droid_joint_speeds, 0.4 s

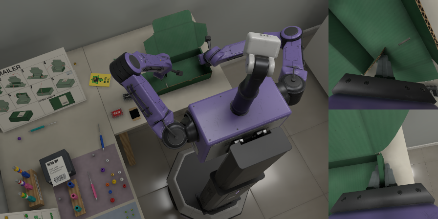R joints 78 41 76 115 -119 -83 -67, 511 -105 832, 55 0 -83, 1 -100 0, 14. L joints 123 20 30 113 -90 -33 139, 495 124 841, 31 -10 -95, -60 75 -28, 0. Torso joints 747. Base. Camera -304 433 2321, 37 -15 -91, -37 -93 0

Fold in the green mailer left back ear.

[0.00, 0.00, 0.00, 0.00, 0.00, -0.01, 0.00, 0.96, -0.13, -0.19, 0.16, -0.25, 0.24, -0.23, -1.24, 1.00, -0.001, 0.000, 0.000, 0.000]
